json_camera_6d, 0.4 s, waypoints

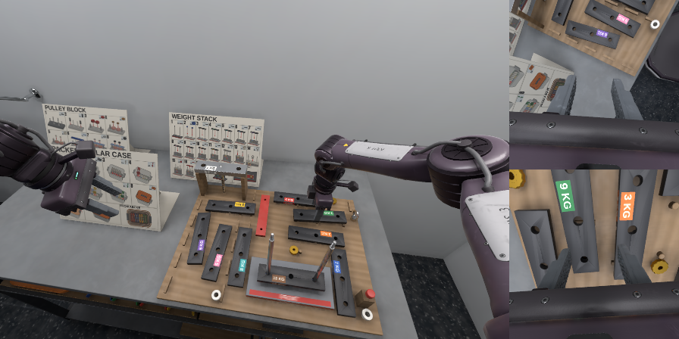R 222 145 795, 0 71 70, -7 70 -71, 58. L -323 73 501, 30 50 81, 22 79 -57, 45. Base. Camera 760, 0 -71 -70
{"right": {"position": [0.222, 0.145, 0.795], "rotation": [0.997, 0.055, -0.050, -0.074, 0.699, -0.712], "gripper": 0.058}, "left": {"position": [-0.323, 0.073, 0.501], "rotation": [0.927, -0.350, -0.132, 0.219, 0.795, -0.566], "gripper": 0.045}, "base": [0.000, 0.000, 0.000]}

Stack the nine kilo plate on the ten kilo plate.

{"right": {"position": [0.261, 0.150, 0.827], "rotation": [0.998, 0.047, -0.043, -0.064, 0.694, -0.717], "gripper": 0.058}, "left": {"position": [-0.323, 0.073, 0.501], "rotation": [0.927, -0.350, -0.132, 0.219, 0.794, -0.567], "gripper": 0.045}, "base": [0.000, 0.000, 0.000]}
